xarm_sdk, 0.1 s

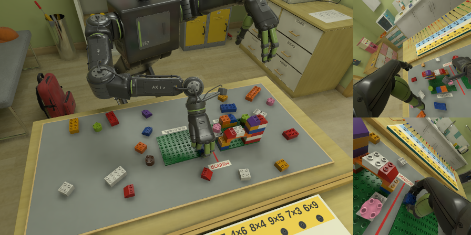R 628 -103 36, 0 -1 -100, 97 -26 0, 25, tips 14 28 123, 24 68 125, 5 68 125, -10 43 56, -22 42 51. L 575 86 337, 0 0 -100, -100 0 0, 96, tips 15 12 123, 23 -106 124, 6 -106 125, -10 -40 66, -21 -39 60. Base. Camera 975 -443 673, -59 38 -71, 54 84 1
right.set_servo_cartesian([628.1, -102.7, 36.1, -179.9, 0.5, 74.9])
right.set_gripper_position(223)
right.move_thumb(14.1, 28.0, 123.5)
right.move_index(23.6, 68.1, 125.3)
right.move_middle(5.3, 68.4, 124.8)
right.move_ring(-9.8, 43.1, 56.1)
right.move_little(-21.8, 42.0, 51.1)
left.set_servo_cartesian([575.3, 85.7, 337.2, 179.8, 0.0, -90.0])
left.set_gripper_position(850)
left.move_thumb(15.1, 12.3, 123.0)
left.move_index(23.2, -105.5, 124.3)
left.move_middle(5.9, -106.1, 125.3)
left.move_ring(-9.7, -40.3, 66.4)
left.move_little(-21.5, -38.7, 59.7)
base.move(0.0, 0.0, 0.0)

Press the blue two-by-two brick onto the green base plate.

right.set_servo_cartesian([627.9, -103.1, 35.8, -179.7, 0.6, 74.8])
right.set_gripper_position(102)
right.move_thumb(14.6, 34.5, 121.5)
right.move_index(23.1, 65.1, 124.3)
right.move_middle(5.4, 65.4, 123.8)
right.move_ring(-10.0, 42.6, 55.7)
right.move_little(-21.5, 42.0, 51.1)
left.set_servo_cartesian([575.1, 85.7, 337.4, 179.8, 0.1, -90.0])
left.move_thumb(15.0, 12.0, 123.1)
left.move_index(23.1, -105.6, 124.3)
left.move_middle(6.0, -106.2, 125.3)
left.move_ring(-9.8, -40.6, 66.5)
left.move_little(-20.6, -38.9, 60.1)
